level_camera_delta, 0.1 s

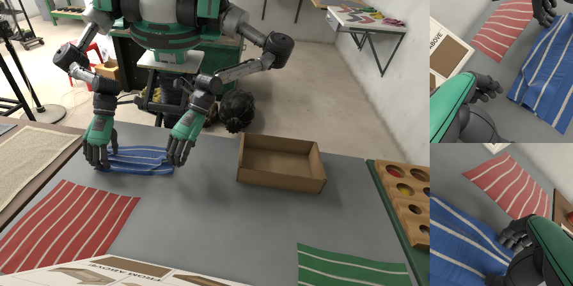R -305 538 544, -1 100 0, -11 0 -99, 50, tips 15 14 124, 21 79 125, 4 80 125, -12 80 122, -27 82 110. L -76 500 543, -1 100 -1, 57 1 82, 82, tips 15 2 124, 21 -96 126, 4 -95 125, -12 -95 122, -28 -97 106. Base. Camera 1357, 3 65 76, 100 -5 0

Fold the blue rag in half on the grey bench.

R500506500500500500501t500500500i500500500m500500500r500500500l500500500 L500500500500500500499t500500500i500500500m500501500r500501500l500500500 B500500500
